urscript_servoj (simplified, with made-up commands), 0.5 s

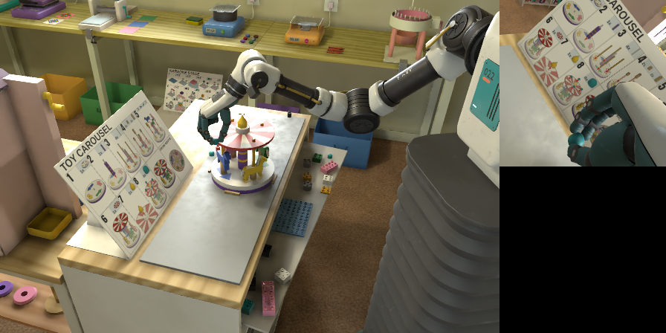R joints 26 28 92 32 -80 -2, 555 -383 1010, 1 3 -100, 100 7 2, 10, tips 15 33 125, 24 59 126, 6 59 126, -10 42 57, -22 41 52. Torso joints 448. Base. Camera 601 655 1652, -11 -81 -58, -99 13 0
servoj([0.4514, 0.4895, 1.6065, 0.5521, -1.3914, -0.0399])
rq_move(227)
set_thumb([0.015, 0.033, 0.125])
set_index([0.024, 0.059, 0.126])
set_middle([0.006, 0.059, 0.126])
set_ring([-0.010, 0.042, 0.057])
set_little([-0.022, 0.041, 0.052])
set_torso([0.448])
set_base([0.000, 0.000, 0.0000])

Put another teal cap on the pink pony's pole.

servoj([0.2968, 0.7945, 1.6270, 0.6698, -1.2445, 0.2032])
rq_move(255)
set_thumb([0.015, 0.043, 0.123])
set_index([0.023, 0.054, 0.124])
set_middle([0.006, 0.055, 0.124])
set_ring([-0.010, 0.043, 0.057])
set_little([-0.021, 0.041, 0.052])
set_base([0.000, 0.000, 0.0001])
